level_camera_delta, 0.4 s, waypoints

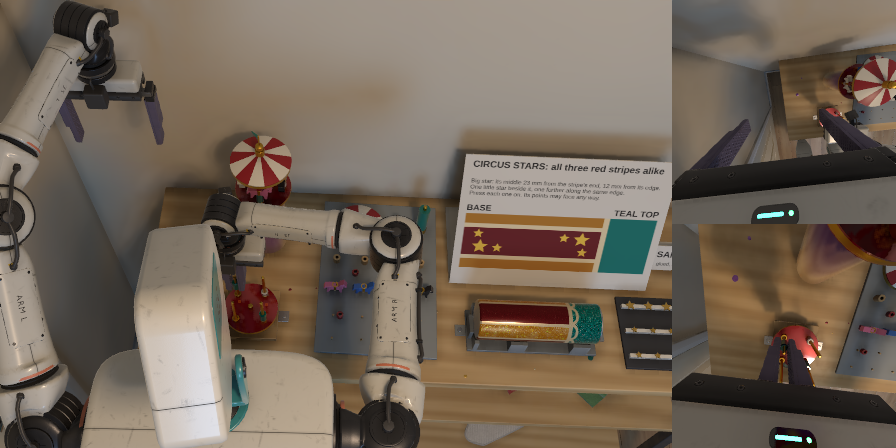R -164 1387 683, 0 100 0, 100 0 -6, 13. L -349 1086 819, 0 100 0, 100 0 -2, 128. Base. Camera 1483, 2 86 51, 100 -3 0

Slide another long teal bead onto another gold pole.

R500525500500500500510 L500500500 B500500500
